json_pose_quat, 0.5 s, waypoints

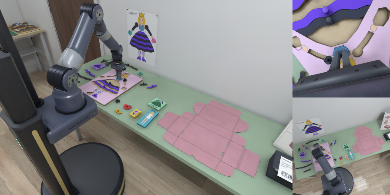R 527 112 27, 0 0 -100, -2 100 0, 10. Base. Camera -288 -776 763, 63 48 -61, 62 -79 2
{"arm": {"position": [0.527, 0.112, 0.027], "rotation": [0.001, 0.008, -1.000, 0.001], "gripper": 0.010}, "base": [0.000, 0.000, 0.000]}

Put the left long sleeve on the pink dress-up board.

{"arm": {"position": [0.527, 0.112, 0.026], "gripper": 0.024}}
